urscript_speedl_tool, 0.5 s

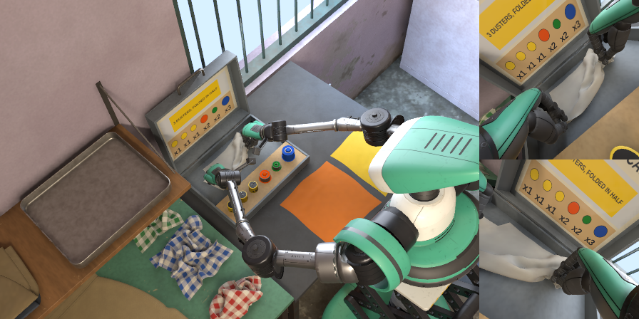R -132 1724 1200, -15 99 8, -76 -16 63, 0, tips 13 50 121, 22 43 123, 2 54 124, -10 43 56, -22 42 51. L -226 1721 1039, 4 100 4, 60 1 -80, 0, tips 16 -34 123, 23 -45 124, 6 -42 123, -10 -43 56, -22 -42 51. Base. Camera 1751, -8 83 55, 100 10 0

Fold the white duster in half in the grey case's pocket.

speedl(in_tool([0.010, 0.027, 0.003, -0.09, -0.02, 0.03]), a=5) # right
rq_move(255) # right
set_thumb([0.000, 0.000, 0.000]) # right
set_index([0.000, 0.000, 0.000]) # right
set_middle([0.000, 0.000, 0.000]) # right
set_ring([0.000, 0.000, 0.000]) # right
set_little([0.000, 0.000, 0.000]) # right
speedl(in_tool([0.000, 0.000, 0.000, 0.00, 0.00, 0.00]), a=5) # left
rq_move(255) # left
set_thumb([0.000, 0.000, 0.000]) # left
set_index([0.000, 0.000, 0.000]) # left
set_middle([0.000, 0.000, 0.000]) # left
set_ring([0.000, 0.000, 0.000]) # left
set_little([0.000, 0.000, 0.000]) # left
set_base([0.000, 0.000, 0.000])
